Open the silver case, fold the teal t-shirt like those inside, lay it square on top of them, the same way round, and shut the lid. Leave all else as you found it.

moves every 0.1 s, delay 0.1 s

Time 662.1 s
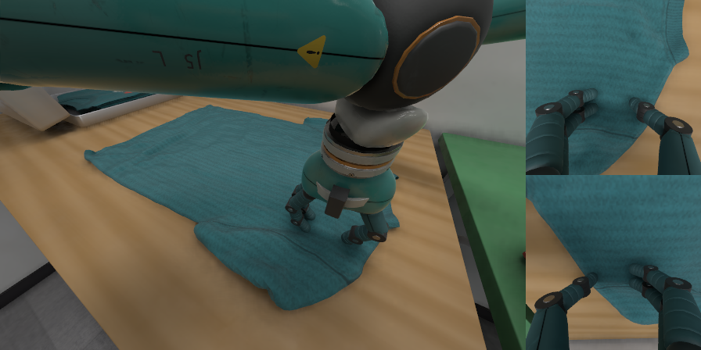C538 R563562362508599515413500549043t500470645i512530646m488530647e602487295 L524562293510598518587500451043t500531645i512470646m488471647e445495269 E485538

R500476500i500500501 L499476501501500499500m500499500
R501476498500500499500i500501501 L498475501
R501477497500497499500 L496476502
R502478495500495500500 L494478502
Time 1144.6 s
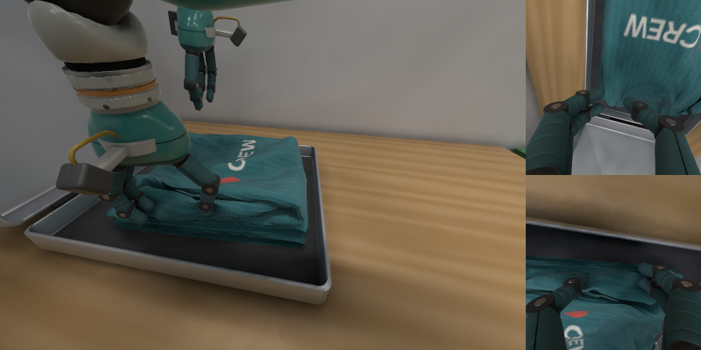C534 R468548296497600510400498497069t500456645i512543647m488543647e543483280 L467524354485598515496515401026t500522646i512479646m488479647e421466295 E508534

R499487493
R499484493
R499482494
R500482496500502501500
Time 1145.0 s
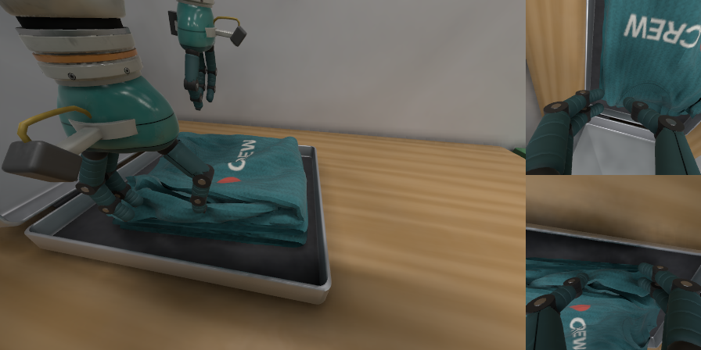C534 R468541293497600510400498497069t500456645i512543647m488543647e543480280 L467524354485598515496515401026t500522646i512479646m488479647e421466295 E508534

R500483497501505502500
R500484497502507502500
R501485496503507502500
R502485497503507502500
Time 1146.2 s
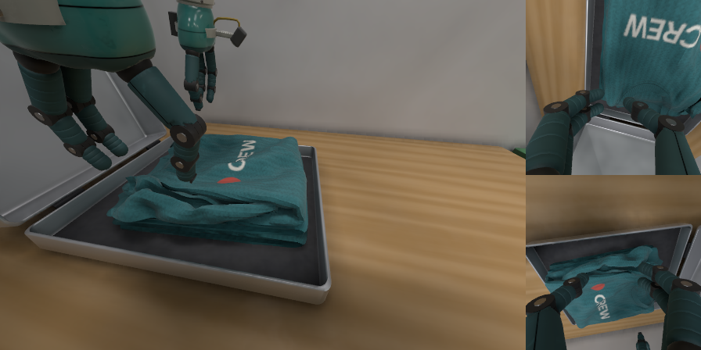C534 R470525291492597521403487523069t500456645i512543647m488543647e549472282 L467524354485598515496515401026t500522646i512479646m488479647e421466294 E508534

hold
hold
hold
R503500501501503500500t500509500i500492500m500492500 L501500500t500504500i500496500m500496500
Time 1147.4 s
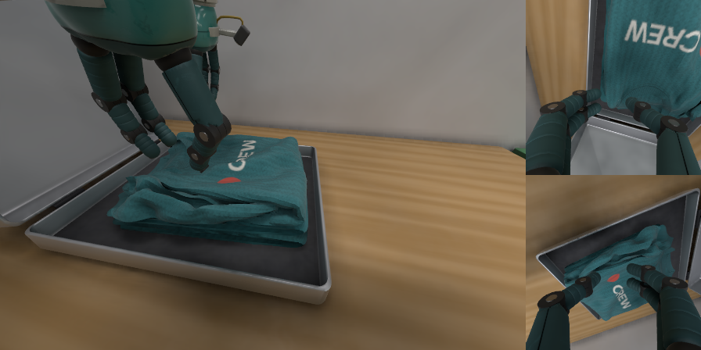C534 R479524293494597525414482547026t500479644i512522646m488522646e557472282 L469524354486597518496517402034t500526646i512475646m488475647e421465295 E508534

R513498504501511502500t500495502i500503501m500503501 L503500500501500499500
R512499503501511502500t500491503i500506502 L503500500502500499500
R513499504501512501500m500504501 L503500500
R514499504501512501500 L504499500501500499500
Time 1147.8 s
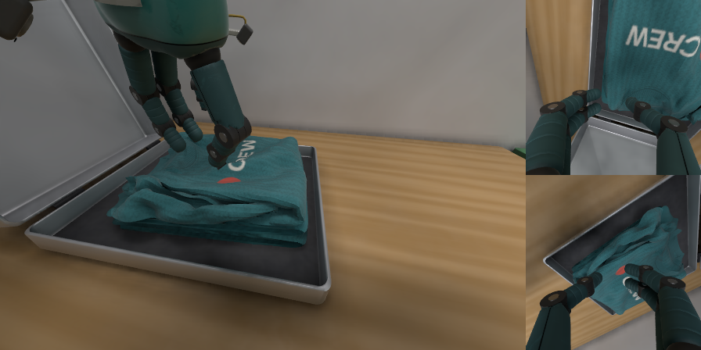C534 R485523295496596528423479561032t500475645i512524647m488524647e562473282 L471524354486597520497519402034t500526646i512475646m488475647e421465295 E508534

R514499504501512502500 L504499501501500499500
R514500504501513502500 L504499501
R514499505501513502500 L504500500501500499500
R515499505501513502500 L504500500502500499500
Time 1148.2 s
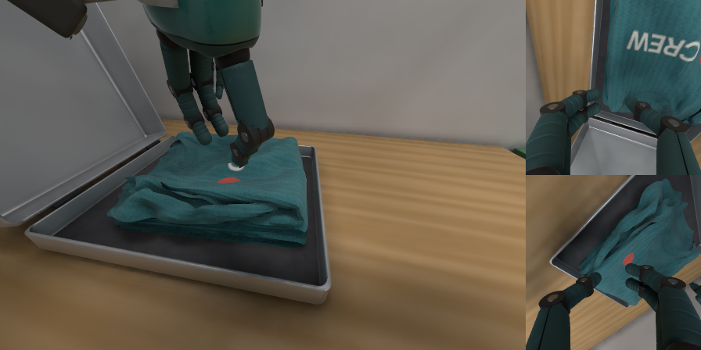C534 R492523297499595530439476575033t500474645i512525647m488525647e566474281 L473523354488597521497521402034t500526646i512475646m488475647e422465295 E508534

R515499505501514502500e512498499 L503500500
R515499505502514502500 L504499500501500500500
R515499506502514502500 L505499500502500499500
R515499506501514503500 L505499500
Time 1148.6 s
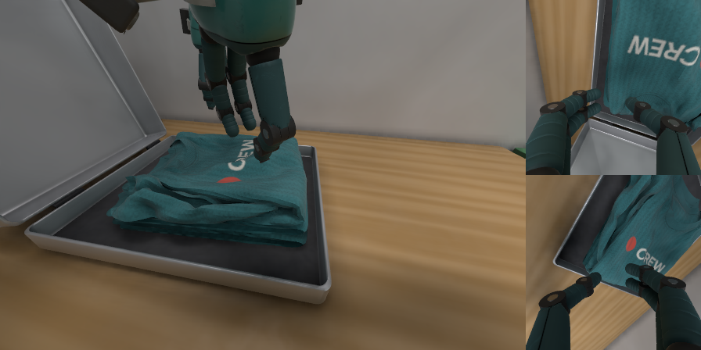C534 R498522299502595532454473585033t500474645i512525647m488525647e571473281 L475523354489597523497523403034t500526646i512475646m488475647e422465295 E508534

R515499506501515503500 L504500500501499499500
R516500506502515503500 L504501500501499499500
R516500506502515503500 L504500500502500499500
R516500506502515503500 L504500500
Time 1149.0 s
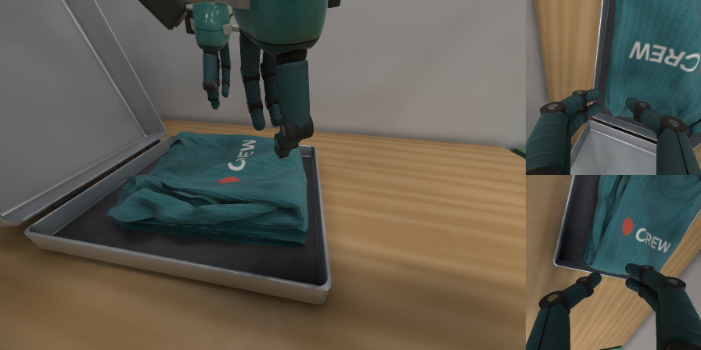C534 R505522302505594533478469592033t500474645i512525647m488525647e576475280 L476523354490596526498526403034t500526646i512475646m488475647e422465295 E508534

R516499506503515503500 L505500500502500499500
R516500507504516504500 L505500500502500499500
R516500507504515504500e513494496 L505500500
R516499508504515504500e514487496 L505500500501500499500
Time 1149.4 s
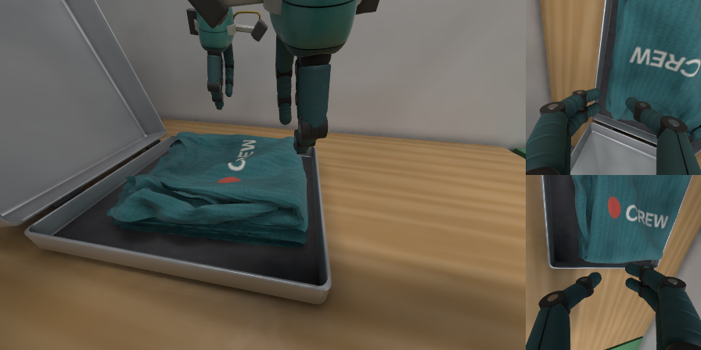C534 R511522305507593536499464593033t500474645i512525647m488525647e581475278 L478523354491596527498527404034t500526646i512475646m488475647e422466295 E508534

R516499508504516505500e513490496 L505500500502500499500
R516500507503516505500 L504501500502500499500
R517500508503516504500 L505500500502500499500
R516499509504516504500 L505499500502500499500
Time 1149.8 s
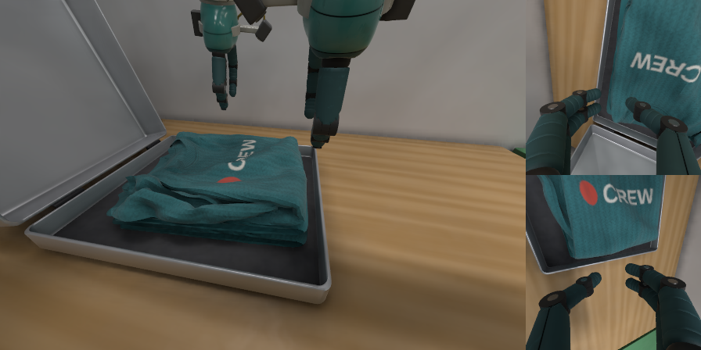C534 R519521309510591539526460588033t500474645i512525647m488525647e586473276 L481523355492595531499531405034t500526646i512475646m488475647e423466295 E508534

R516500508504516504500 L505500500502500499500
R515500508504516505500 L505500500
R515500509504516505500 L505500500501500499500
R516500509503516504500 L505500501502500499500
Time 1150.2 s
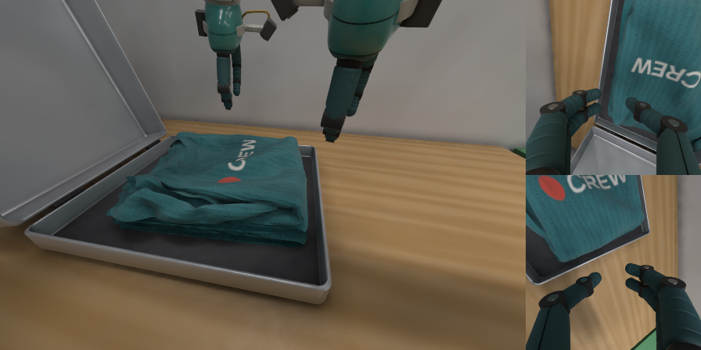C534 R525521312513590541547458578033t500474645i512525647m488525647e590475275 L483523355493594532499532405034t500526646i512475646m488475647e423466295 E508534

R515500509504516504500 L505500500502500499500
R514500510504516504500 L505500500502500499500
R514500510504516505500 L505500500502500499500
R514500510505516505500 L505501500
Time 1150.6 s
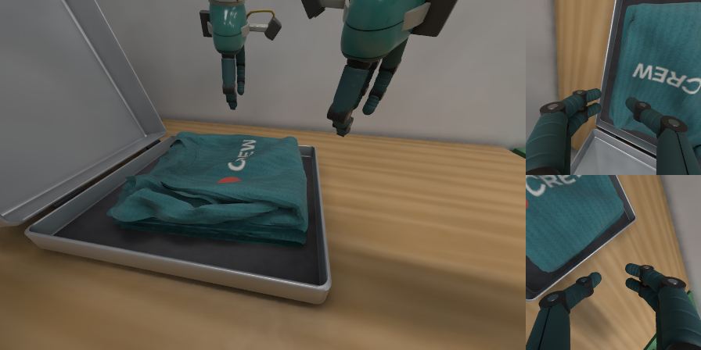C534 R531521317517589542566458562033t500474645i512525647m488525647e593477273 L485523355495593535500535406034t500526646i512475646m488475647e424466295 E508534

R513500510506516506500e507502496 L505501500501500499500e502505500
R513501511506515506500 L505500500502500499500
R513501511506515506500 L505500500502500499500
R513501511506515506500 L505501500502500499500
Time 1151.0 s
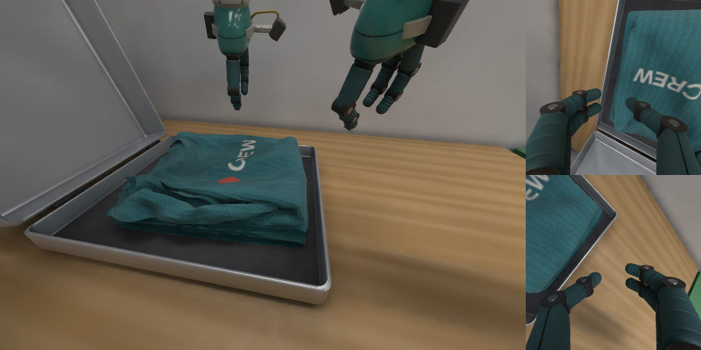C534 R537522321519587545582460541033t500474645i512525647m488525647e596478271 L487523355496593537500537407034t500526646i512475646m488475647e425468295 E508534

R512501511506515506500 L505501500502500499500
R512501511506515506500 L505501500502500499500
R512501512506515506500 L505501500
R512501512506515506500 L505501500501500499500
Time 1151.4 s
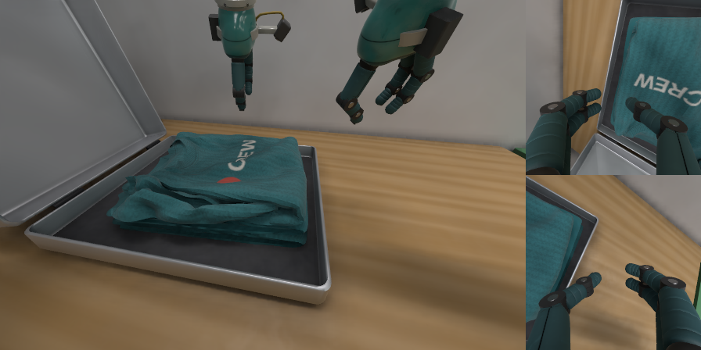C534 R542522327522585548592466518033t500474645i512525647m488525647e598481270 L489523355497592540501540408034t500526646i512475646m488475647e425468296 E508534

R511501512506515506500 L505501501502499499500
R510501512506514506500e501503499 L505501500502500499500
R510502512506514506500 L504501500502500499500
R511501512506514505500e499509499 L504501500
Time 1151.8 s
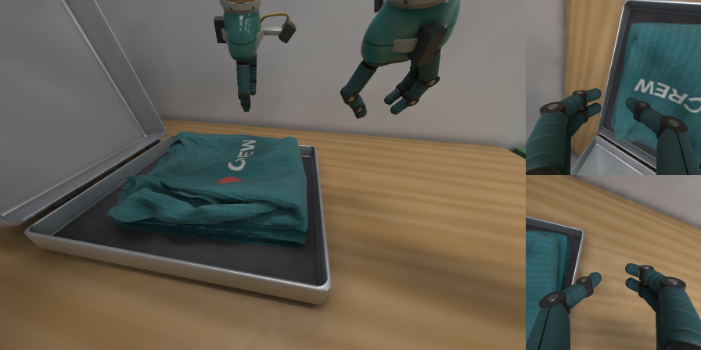C534 R547522332525583550597474494033t500474645i512525647m488525647e598483269 L491524355498591542502542409034t500526646i512475646m488475647e426469296 E508534

R510501512506514505500e497511499 L505501500501500499500
R509502512506514506500 L505501500502500498500
R510502512506514506500 L505501500
R509502511506514506500 L504502500501500499500
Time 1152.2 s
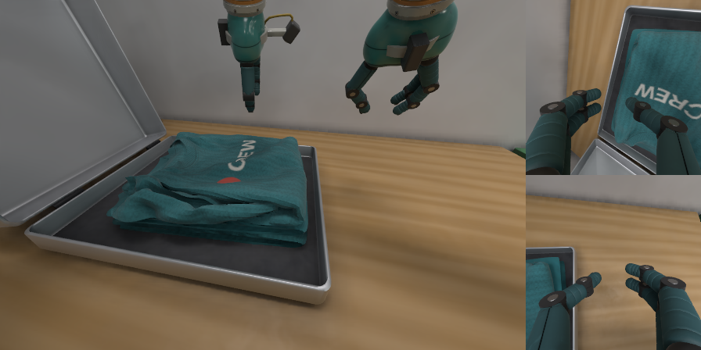C534 R552523338529581551594486469033t500474645i512525647m488525647e597487269 L494524355500590544503544410034t500526646i512475646m488475647e427469296 E508534

R509501511506513506500 L505501501501500499500
R509501512507512506500 L504501500502500499500
R509501512507512506500 L504501500
R508502511507511506500 L504501500502500499500
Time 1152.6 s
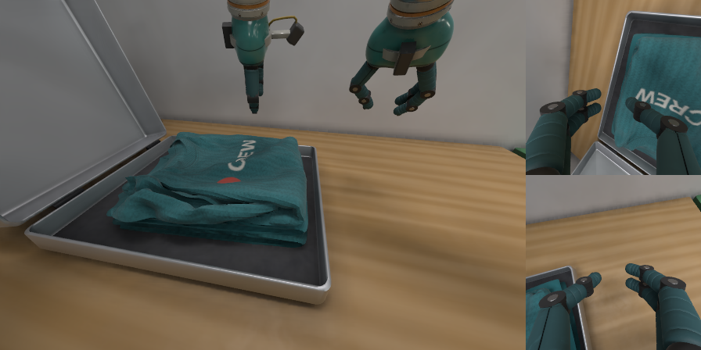C534 R555523343531579553588498452033t500474645i512525647m488525647e596490269 L496525355501589546503546411034t500526646i512475646m488475647e427470296 E508534

R507502511507511506500e494519498 L505501500
R507502512507511506500e489528497 L504501500501500499500
R507502511506511506500e486529497 L504501500501500499500
R507501511507511506500e485526496 L504500500502500499500
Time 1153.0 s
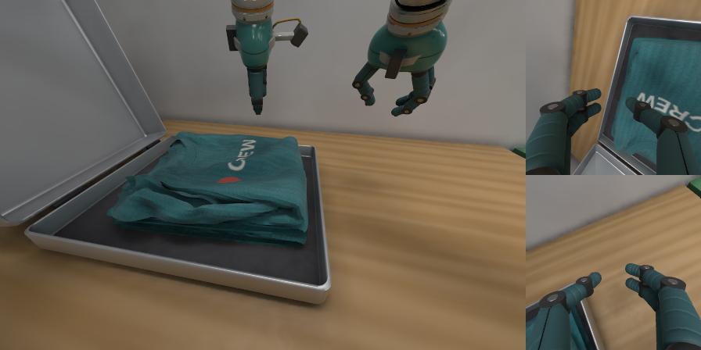C534 R558524348532577555578511439033t500474645i512525647m488525647e592500268 L497525355502588548504548412034t500526646i512475646m488475647e428470296 E508534

R507502510507511505500e484524496 L504501500
R507502510506510505500e483522497 L504501500501500500500
R506502510506510505500e482520498 L504502500501500499500
R505502510506510505500e481518498 L504501500501500499500
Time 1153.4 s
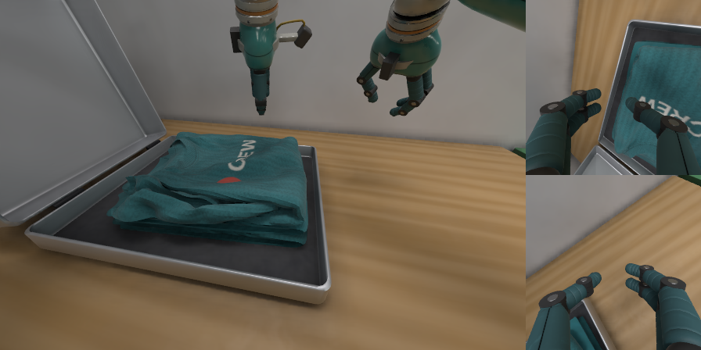C534 R561525353535575557566523429033t500474645i512525647m488525647e585509266 L499526356503587550505549413034t500526646i512475646m488475647e429471296 E508534

R505502510506509505500e480516498 L503501500501500499500
R505501510506509504500e480513498 L503500501502500499500
R505502510505509504500e479512499 L503502500
R505502510505508504500e479511499 L503501500
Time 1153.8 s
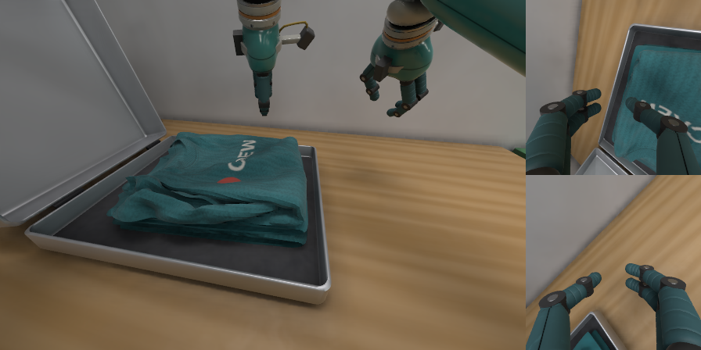C534 R563525357537573558556532424033t500474645i512525647m488525647e576515266 L500526356504586551505551414034t500526646i512475646m488475647e429471296 E508534

R504502509505508504500e479510499 L503501500501500500500
R504501508505508504500e479508499 L503500500501500499500
R504502508505508504500e479506500 L503501500501500499500
R503501508505507503500e479505500 L502501501
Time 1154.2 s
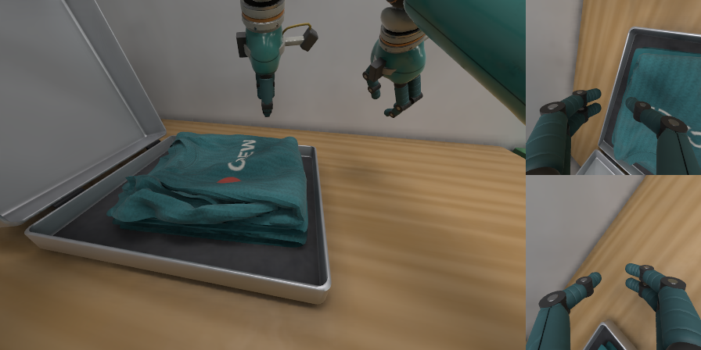C534 R565526361539572558544541420033t500474645i512525647m488525647e567518265 L502526356505585552506552415034t500526646i512475646m488475647e430472296 E508534

R503501508504506503500e479503500 L502501500501500500500
R503502507504506503500e480502501 L502501500
R502501506503506503500e482501501 L503501500501500499500
Re488501501
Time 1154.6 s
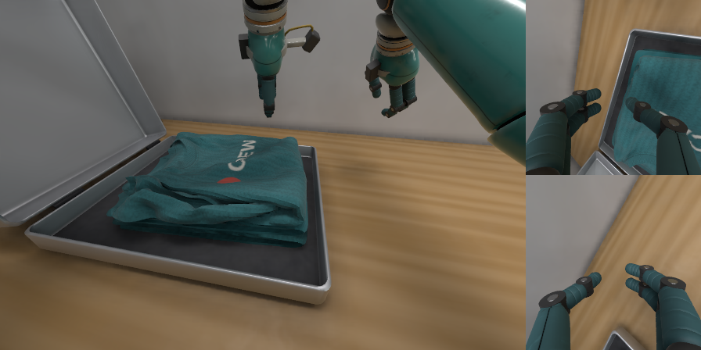C534 R567526364540571558534547419033t500474645i512525647m488525647e559519265 L503527356505584553506553415034t500526646i512475646m488475647e430472296 E508534

R500500502501501500500
hold
R500500500
B499500500
B493501496
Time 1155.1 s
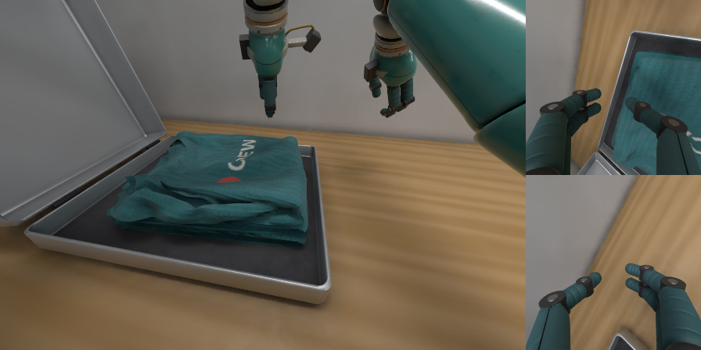C534 R567526365541570558533548419033t500474645i512525647m488525647e558519265 L503527356505584553506553416034t500526646i512475646m488475647e430472296 E508534

B481504489
B468507482
B456510475
B447512470
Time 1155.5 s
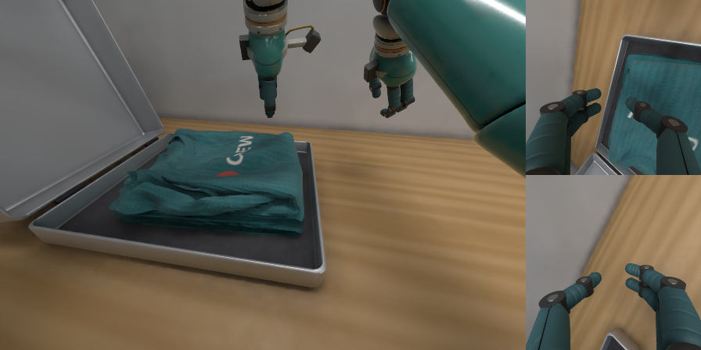C535 R567526364541570558533548419033t500474645i512525647m488525647e557519262 L503527356505585553506553415034t500526646i512475646m488475647e430472294 E508534

B440513467
B439513466
B440513466
B444513468
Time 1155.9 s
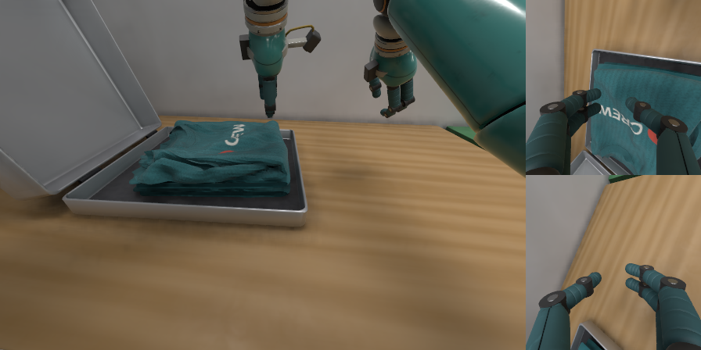C534 R567526365541570559533548419033t500474645i512525647m488525647e557519262 L503527356505584553506553416034t500526646i512475646m488475647e430472294 E508534

B452511472
B462509478
B474506485
B487502493
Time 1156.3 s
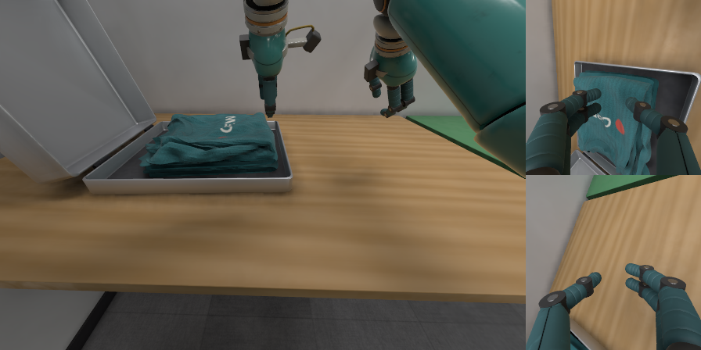C534 R567526365541570559533548419033t500474645i512525647m488525647e558520265 L503526356505584554506553416034t500526646i512475646m488475647e431472296 E508534

B497501498
B499504500
B496509499
B493514498
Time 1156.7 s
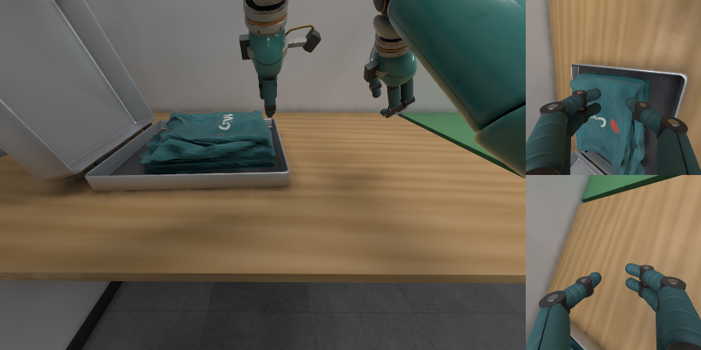C535 R567527364541570558533548419033t500474645i512525647m488525647e556519264 L503527356505584553506553415034t500526646i512475646m488475647e429472296 E508534

B490518497
B488521497
B486524497
B484528496
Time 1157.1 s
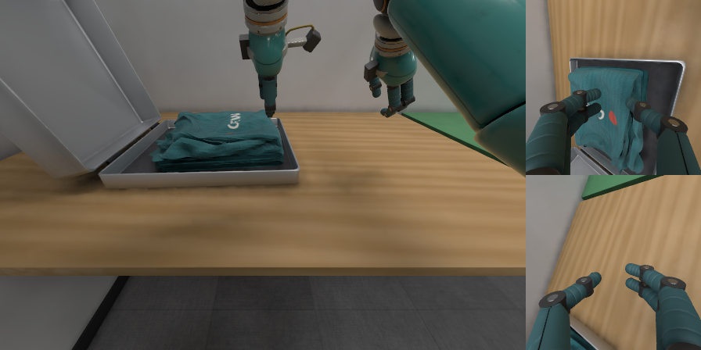C534 R567526364541570558533548419033t500474645i512525647m488525647e557519265 L503527356505584553506553415034t500526646i512475646m488475647e430472296 E508534

L499499499 B482531495
B482533495
B481535495
B480537495
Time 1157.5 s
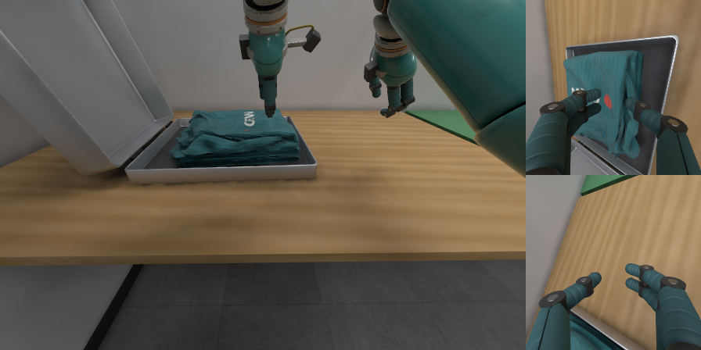C534 R567526365541570559533548419033t500474645i512525647m488525647e556519265 L503526356505584554506553416034t500526646i512475646m488475647e428472296 E508534

B479538495
B479539495
B479539494
B479538494
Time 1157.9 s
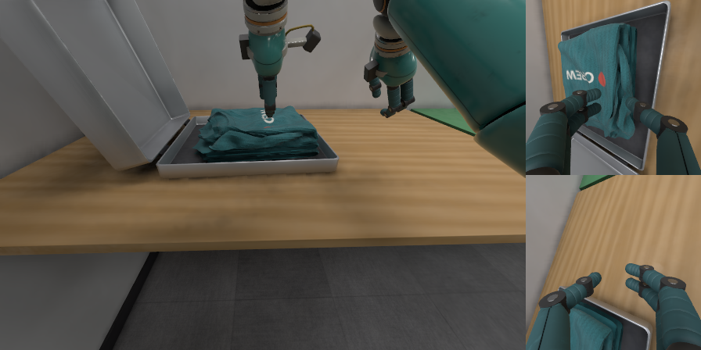C534 R567526364541570558533548419033t500474645i512525647m488525647e558519266 L503526356505584554506553416034t500526646i512475646m488475647e430472296 E508534

B480537495
B480536495
B481534495
B483532495
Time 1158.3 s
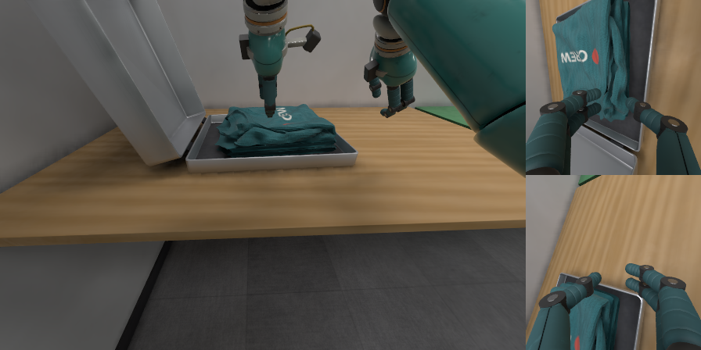C534 R567526364541570558533548419033t500474645i512525647m488525647e556519264 L503527356505584553506553416034t500526646i512475646m488475647e429472296 E508534

B484530496
B486526496
B487522497
B489519497
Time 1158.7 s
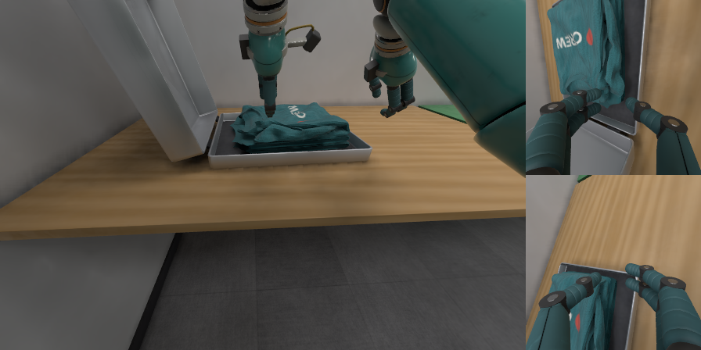C534 R567526364541570558533548419033t500474645i512525647m488525647e557519265 L503527356506584553506553416034t500526646i512475646m488475647e430472296 E508534

B492516498
B494511498
B496507499
hold
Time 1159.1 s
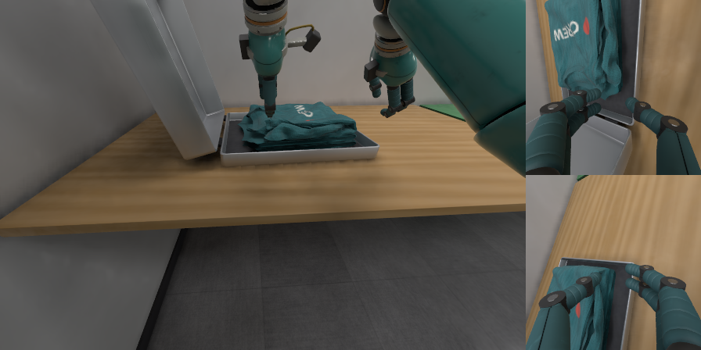C534 R567526364541570558533548419033t500474645i512525647m488525647e558519265 L503527356506584553506553416034t500526646i512475646m488475647e430472296 E508534

hold
hold
hold
hold
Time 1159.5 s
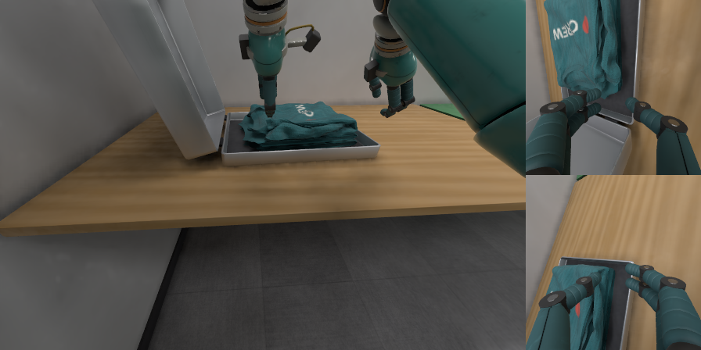C534 R567526364541570558533548419033t500474645i512525647m488525647e558519265 L503527356505584553506553415034t500526646i512475646m488475647e430472296 E508534

hold
hold
hold
R500507500499500500500e493506500 L500506500499500500500
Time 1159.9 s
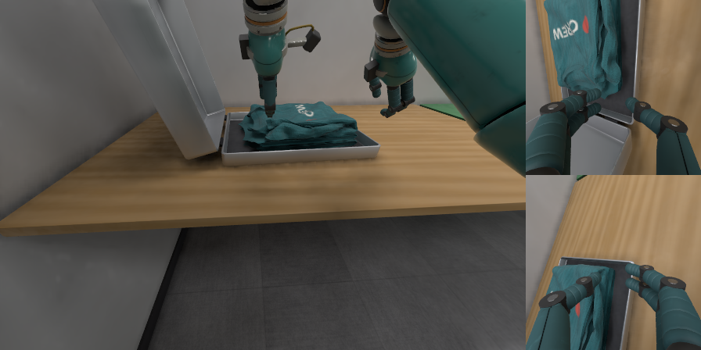C534 R567526364541570558533548419033t500474645i512525647m488525647e558519265 L503527356505584553506553416034t500526646i512475646m488475647e430472296 E508534

R499520500498500500500e480519500 L500519500498500500500e499510508
R498532499497500500500e470533501 L500530500498500500500e497519515
R499531500499500500500e467538502 L500530500499500500500e495524518
R500523500e468534503 L500524500e494524517
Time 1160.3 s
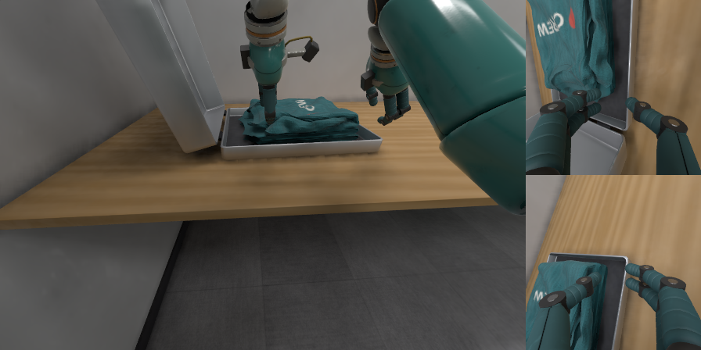C534 R566531364540572556533545417033t500474645i512525647m488525647e547523265 L503531356505586551506550414034t500526646i512475646m488475647e429472302 E508534

R500514500e472528504 L500515500e495521514
R500509501502500499500e473523506 L500510500502500500500e496519512
R500503501502500499500e474518508 L501504501502500500500e496517511
R499496501502500500500e477507506 L500497501502500500500e497508507
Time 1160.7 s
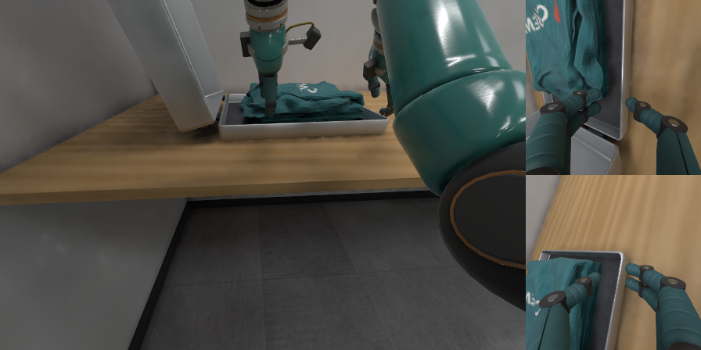C534 R567522366541571558533547418033t500474645i512525647m488525647e535520269 L503522357505585553506552415034t500526646i512475646m488475647e427467309 E508534

R500493501e486498503 L500494501
R500495500
hold
hold
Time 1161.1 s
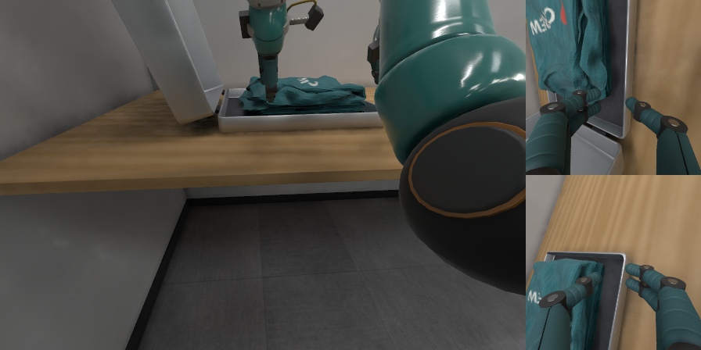C534 R567519366541570559533548419033t500474645i512525647m488525647e531519270 L503520358505584553506553416034t500526646i512475646m488475647e427466309 E508534

R499504501i500499500m500499500 L499504500t500498500i500502500m500502500
R498506501t500501500e506504499 L498506501t500495499m500503499
R497508502e509506498 L497507502t500498500m500502500
R498509502500500499500e508505498 L496508502t500494498i500504499m500504499
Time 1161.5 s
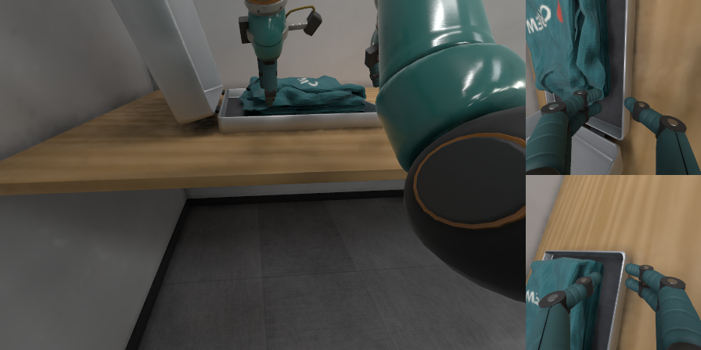C534 R566522367541570558533548419032t500475645i512524647m488524647e533520269 L502522358506584553506553415029t500523645i512477646m488477646e426467309 E508534

R497509502e503504498 L496509502t500501500i500500501m500500501
R497509502 L496510502m500499500
R497509502 L496510502t500503501i500499501
R497508502 L496508502m500499500
